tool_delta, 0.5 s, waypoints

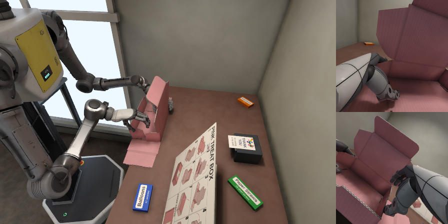R -147 672 682, 50 87 0, 87 -50 1, 71, tips 11 7 134, 25 94 135, 7 93 135, -11 94 131. L -46 745 883, 14 63 -77, -98 18 -3, 69, tips 13 -15 134, 24 -101 135, 7 -99 135, -12 -95 131. Base. Camera 1551, -1 65 76, 100 1 0

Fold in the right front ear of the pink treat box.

R550483494489503494496t501503500i500500500m500500500r500500500 L492503509502499503511t498511500i500501500m500501500r500500500 B500500500
